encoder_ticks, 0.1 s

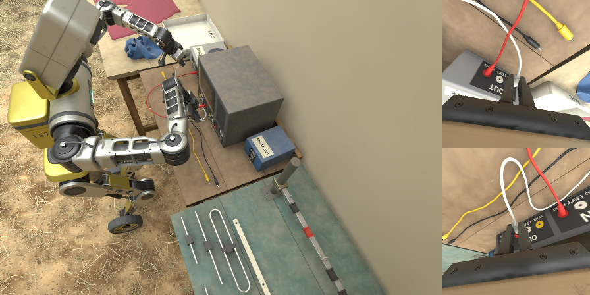R joints 94 18 -97 103 -113 90 -74, 473 -43 878, 41 -15 -90, 34 94 0, 10. L joints 89 63 -91 111 -116 83 -102, 487 319 877, 37 20 -91, -47 88 0, 10. Torso joints 326. Base. Camera 315 -667 1732, 22 46 -86, 95 -31 7
3121,2252,940,3214,768,3071,1202,10,3062,2765,1007,3313,730,2988,889,10,326,0,0,2048

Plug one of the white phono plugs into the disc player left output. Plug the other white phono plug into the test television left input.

3116,2203,941,3191,758,3037,1140,0,3056,2789,1011,3311,748,2933,771,0,326,0,0,2048
